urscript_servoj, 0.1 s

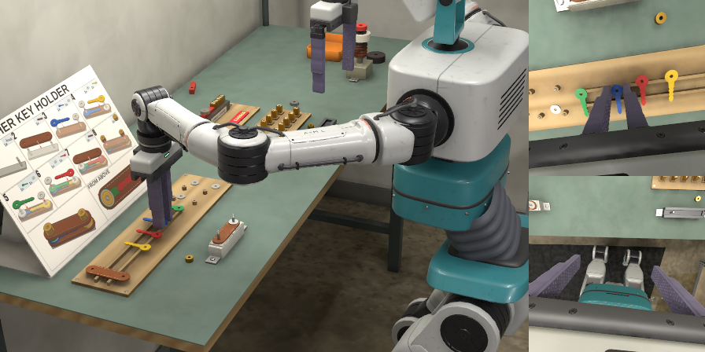R joints 129 9 -84 94 -50 97 -90, 304 27 266, 0 0 -100, 0 -100 0, 128. L joints 95 53 -96 80 -87 89 33, 529 362 29, 0 0 -100, -12 99 0, 21. Torso joints 302. Base. Camera -460 1591 963, 45 -75 -47, -86 -50 -3
servoj([2.2566, 0.1530, -1.4713, 1.6405, -0.8739, 1.6998, -1.5713]) # right
rq_move(0) # right
servoj([1.6578, 0.9278, -1.6674, 1.3922, -1.5145, 1.5538, 0.5824]) # left
rq_move(213) # left
set_torso([0.302])
set_base([0.000, 0.000, 0.0000])

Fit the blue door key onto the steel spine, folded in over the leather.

servoj([1.6649, 0.9279, -1.6646, 1.3925, -1.5118, 1.5629, 0.5826]) # left
rq_move(225) # left
set_base([0.000, 0.000, -0.0002])
